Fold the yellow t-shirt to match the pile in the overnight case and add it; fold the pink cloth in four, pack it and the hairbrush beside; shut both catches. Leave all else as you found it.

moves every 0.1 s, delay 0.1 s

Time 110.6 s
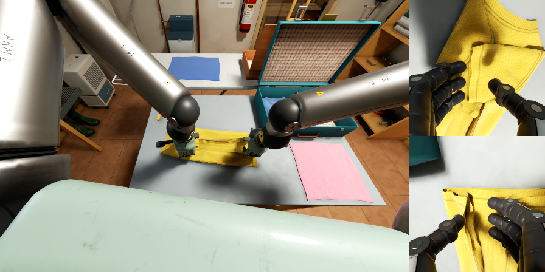C558 R552632320505593537489538408030t500475645i523523647m500523647r477523647e608523293 L482631318494596527480472594029t500524645i523477647m500477647r477477647e440509320 E508558

R498491500489500502500 L499492501492504498500
R499489500489500501500 L498491502492504498500
R499488500489500501500 L497491502493504499500
R499487500489500501500 L497490503492504499500
R500488500490500501500 L498489503492504499500
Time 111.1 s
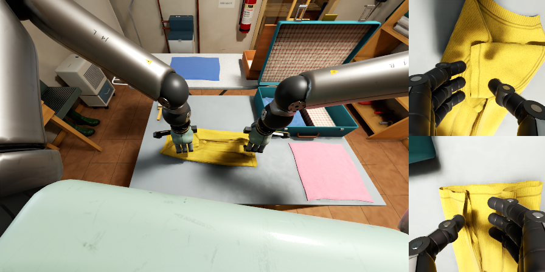C558 R551627320502598518488518402030t500475645i523523647m500523647r477523647e611519289 L481627319497599513487487598029t500524645i523477647m500477647r477477647e426510318 E508558

R500488501491500501500 L498489504493504499500
R500489500492500501500 L497490503494503499500
R500491500494500501500 L497492503496502499500
R500494500495500500500 L498495502497502499500
R500497499 L499497501
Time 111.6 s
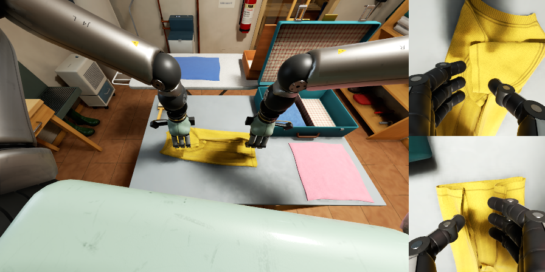C558 R551621320500600502488502401030t500475645i523523647m500523647r477523647e611517288 L480622320500600501494499600029t500524645i523477647m500477647r477477647e418509315 E508558

hold
hold
hold
R496499498500502500500e496497502 L499500500500502500500
R491499497500505500500 L497500503500505500500i500499500
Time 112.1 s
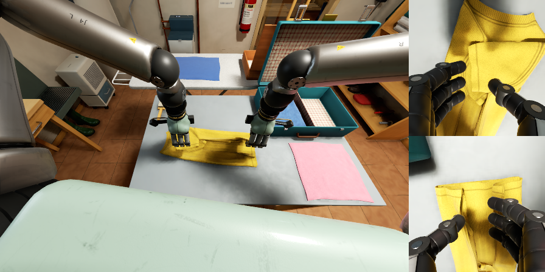C558 R551621320500600500488500401030t500475645i523523647m500523647r477523647e610517289 L480621321500600500495500600029t500524645i523477647m500477647r477477647e417509315 E508558

R485499495500508500500 L495499506500508500500
R480499494500510500500 L494499508500510500500
R476500493501513500500 L493499510500512500500
R474500493501515500500t500499500i500501500m500501500r500501500 L492500511500514500500t500501500m500499500r500499500e491509501
R473499493500515500500 L492500511500515500500e491510502
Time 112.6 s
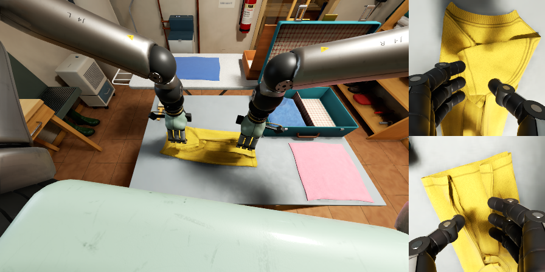C558 R541621317500600500469500405030t500475645i523523647m500523647r477523647e605516293 L477621326500600500513500599029t500524645i523476647m500477647r477477647e415509315 E508558

R472499493500515500500 L493500510500515500500e494506501
R472500493500515500500 L493499510500515500500e494507501
R473500493500515501500t500499500i500501500m500501500r500501500 L494499509501515500500t500501500i500499500m500499500r500499500e493510501
R473500494500515501500 L494500509501515500500e495508501
R473500494500515500500 L494500509500515500500
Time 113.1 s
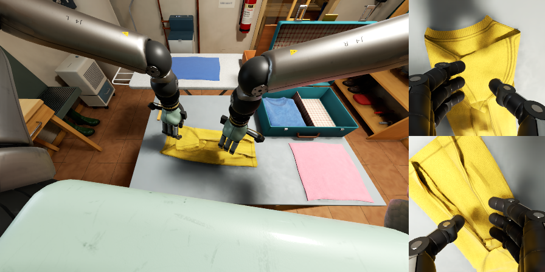C558 R527621314500600500444500417032t500474645i523524647m500524647r477524647e593517299 L473621332500600500541500591031t500525645i523476647m500476647r477476647e410513315 E508558

R473500495500515500500 L494499508500515500500
R473500495500515500500t500499500i500501500m500501500r500501500 L495500507500515500500t500501500i500499500m500499500r500499500
R474500495500515500500 L496500508500515500500e498505501
R474500495501515500500 L496500507500515500500e495509502
R473500495501515501500 L496500506500515500500e497508502
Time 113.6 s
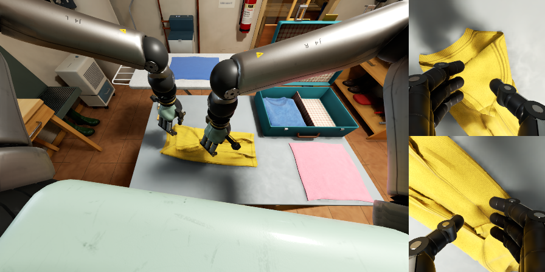C558 R512621312501600500422500437034t500473645i523525647m500525647r477525647e580519305 L470621337500600500565500576033t500526645i523475647m500475647r477475647e408514314 E508558

R473500495500515501500 L496500506501515500500t500501500r500499500
R474500495500515500500 L497500505501515500500
R474500495500515500500e474504504 L498499505500515500500
R474501495500514500500e474503503 L498499504500515500500
R473501495500514501500t500499500i500501500m500501500r500501500 L498500504500515500500i500499500m500499500
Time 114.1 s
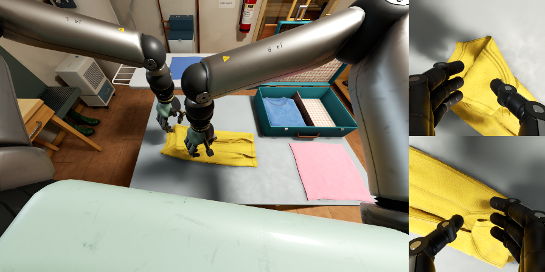C558 R497622310501600500408500461034t500473645i523525647m500525647r477525647e566522308 L468622340501600500584500554034t500527645i523475647m500475647r477474647e407516314 E508558

R473501497501513501500 L498501503500515501500e500507503
R473502499501511500500 L499502503500515501500
R474504500500510500500 L499504503500515500500
R474505501500511500500t500499500m500501500 L498505503500515500500t500501500r500499500
R473506504500511500500 L499506502500515500500
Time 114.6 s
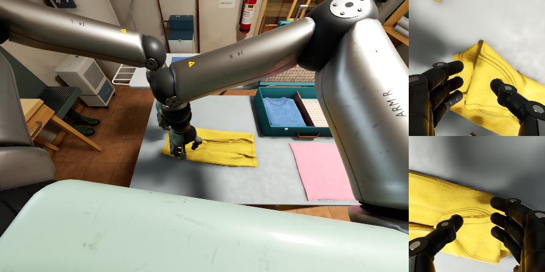C558 R482624309501600500401501483036t500472645i523526647m500526647r477526647e552525309 L467624343500600500596500528035t500527645i523474647m500474647r477474647e407518315 E508558

R472507505500510501500 L499507502500515500500
R473508506501511501500 L499508502501515500500
R473508507501511500500i500501500r500501500 L500508501501515500500i500499500m500499500
R476508506501509500500 L500507500500513500500
R479507505501508501500 L500506500500511500500e498511503
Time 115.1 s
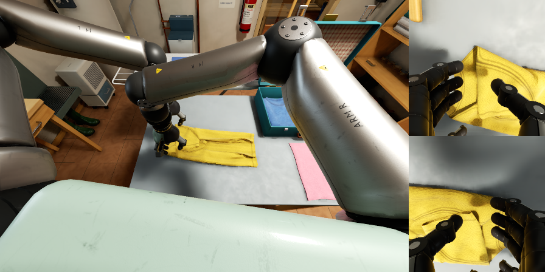C558 R467628313501600500400501503037t500472645i523526647m500527647r477526647e537531307 L466628344500600501600500500036t500528645i523474647m500474647r477473647e408519316 E508558

R482504504501506501500e487525500 L501505500500509500500e496514503
R489502502500504501500e493541503 L501503499500506500500e496510502
R497502501500502500500e497532502 L501501499500503500500
hold
R501499498
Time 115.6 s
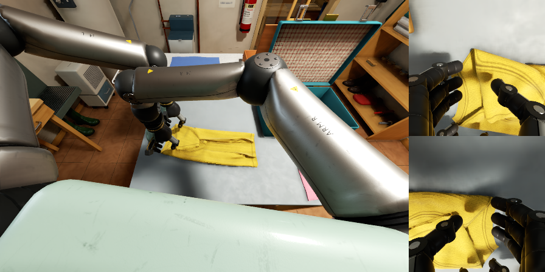C558 R460630315500600500401500512037t500472645i523527647m500527647r477527647e531544307 L466630344500600500599500488037t500528645i523473647m500473647r477473647e407523317 E508558

R501498497500500500500
hold
hold
L501499500
R502499499 L502499499
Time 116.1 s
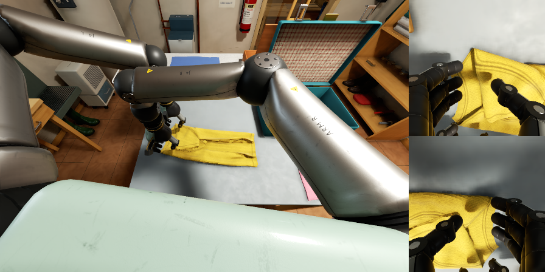C558 R460630315500600500401500512037t500472645i523527647m500527647r477527647e530544307 L466630345500600500599500488037t500528645i523473647m500473647r477473647e407523317 E508558

L502499499
hold
hold
hold
R501502499 L501502499500500499500
R502505499e498498499 L501505499
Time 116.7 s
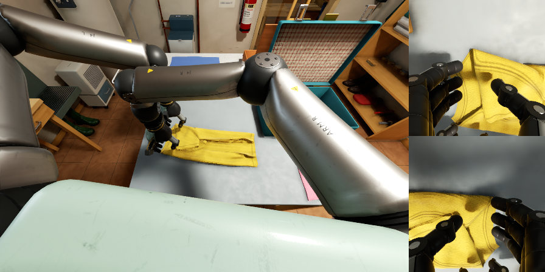C558 R461630315500600500401500512037t500472645i523527647m500527647r477527647e531544307 L466630345500600500599500488037t500528645i523473647m500473647r477473647e407523317 E508558

R502507499e500496500 L500506498500500499500
R503506499e500497500 L500505498500500498500
R503506499e500499500 L500505498
R503506499e500500500 L501506499500500499500
R502506498e500502500 L501507499500500499500
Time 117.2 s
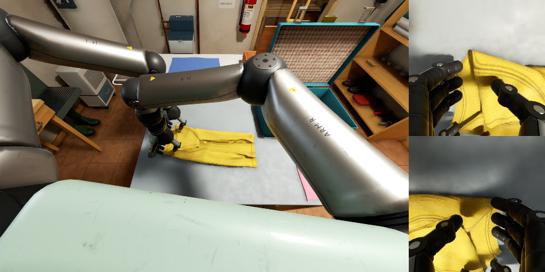C558 R462635315501600500401501512037t500472645i523527647m500527647r477527647e531544307 L466635344503600500599497488037t500528645i523473647m500473647r477473647e406526317 E508558

R503506499 L501505499500500498500
R503506499500501499500 L500505498
R502506499 L500505498500500498500
L501503499
hold
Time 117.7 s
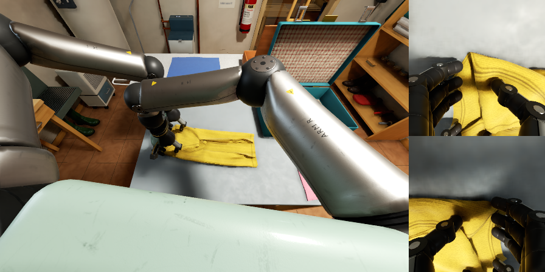C558 R462638315501600500401502513037t500472645i523527647m500527647r477527647e530545307 L466638344506600500599494488037t500528645i523473647m500473647r477473647e404529317 E508558

L501499499
hold
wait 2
R501500498 L501500499
R501501498 L501501499
R501502499 L501502499
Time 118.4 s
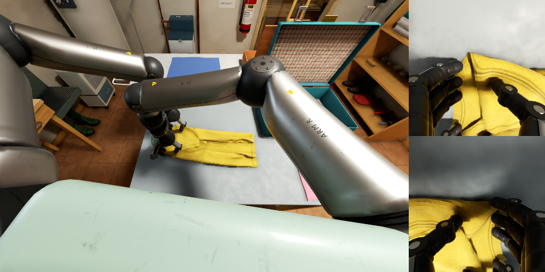C558 R462638315501600500401501513037t500472645i523527647m500527647r477527647e531545307 L466638344507600500599493488037t500528645i523473647m500473647r477473647e404529317 E508558

R501502499 L501502499
R501502499 L501502499
R501502499 L501502499
R501502499t500499500 Lm500500499
hold
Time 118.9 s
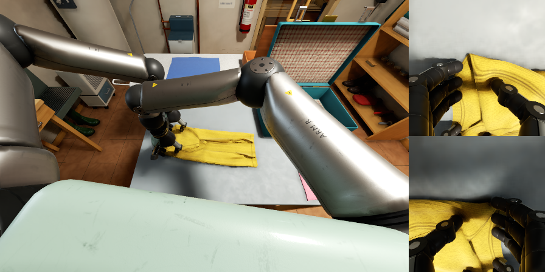C558 R462639315501600500401501513037t500472645i523527647m500527647r477527647e530546307 L466639345506600500599494488037t500528645i523473647m500473647r477473646e404530318 E508558

Lt500501499
R501502499
Rt500502500i500498500m500499500r500499500 L501502499t500499499i500501499m500501500r500501500
Rt500505499i500497499m500497499r500497499 Lm500499501r500500501
Rt500508498i500495499m500496499r500496499 Lt500495499i500503499m500501500r500502500
Rr500496499 Lt500492498i500505499m500503499r500504499
R501501499t500505499i500498500m500498500 Lt500490498i500506499m500505499r500505499
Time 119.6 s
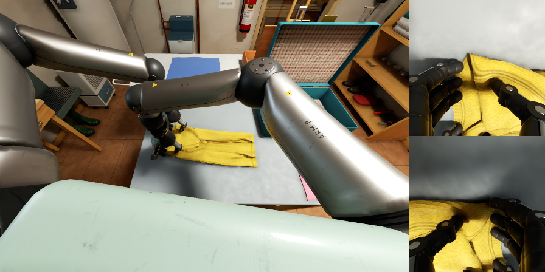C558 R462640315502600500401502513033t500474644i523524646m500525646r477525646e530546307 L466640345506600499599494488036t500527644i523474646m500473646r477474646e404530318 E508558

R501501499t500502500r500499500
Ri500499500m500499500r500499500 Lt500493499i500504500m500504500r500504500
R501502499 L502501498t500497500
Lt500499501r500502501
Rt500499501i500501500m500499501r500500501 Lt500501501
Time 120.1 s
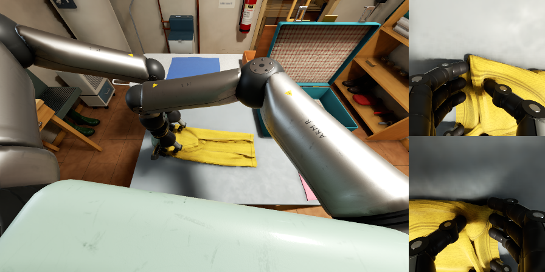C558 R462640315501600500401501513028t500477643i523522646m500523646r477522646e530546307 L466640345506600500599494488021t500518643i523481646m500479645r477479645e404530318 E508558

Rm500500501r500501501 L501502499t500502501m500500501r500500501
Li500500501
R502502499t500502500i500499500m500498500r500499500 Lt500502501
Rt500505499i500497500m500497500r500497499 L502502499t500503501i500498501m500499501r500499501
R502502499t500508498i500495499m500495499r500496499 Lt500504501
Rt500508498i500495499m500495499r500495499 Lt500504501i500498500
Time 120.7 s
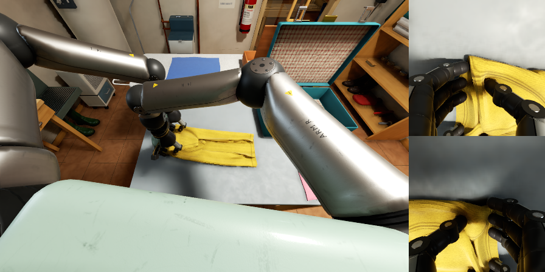C558 R463640315501600500401501513026t500479644i523521646m500522646r477521646e531546308 L467640345506600500599494488022t500520644i523481647m500479646r477480645e405530318 E508558

R502502499t500508498i500496499m500495499 L502502499t500502501i500501500m500499501r500498501
Ri500497500m500496500r500496500 Lt500498500i500502500m500501500r500499501
Ri500497500m500496500 Lt500494498i500504499m500503499r500501500
Rt500502500 L501501499t500491497i500505498m500504499r500503499
Rt500500501i500499500 Li500504499r500503500
